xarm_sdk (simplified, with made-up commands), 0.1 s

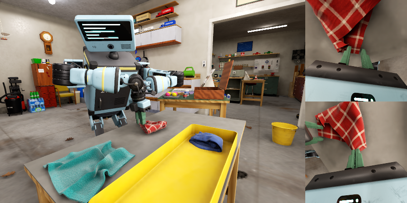R 539 -5 68, -8 19 -98, 98 19 -5, 1. L 404 57 22, 0 2 -100, -26 -97 -2, 30. Base. Camera 1165 -348 302, -83 54 -18, 55 84 -2
right.set_servo_cartesian([539.3, -4.7, 68.2, -177.3, -11.5, 100.2])
right.set_gripper_position(7)
left.set_servo_cartesian([403.7, 56.6, 22.2, -178.8, 0.5, -15.1])
left.set_gripper_position(233)
base.move(0.0, 0.0, 0.0)

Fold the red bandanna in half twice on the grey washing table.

right.set_servo_cartesian([539.4, -4.7, 68.2, -177.3, -11.5, 100.2])
right.set_gripper_position(9)
left.set_servo_cartesian([402.1, 55.7, 15.1, -178.8, 0.5, -14.3])
base.move(0.0, 0.1, 0.0)
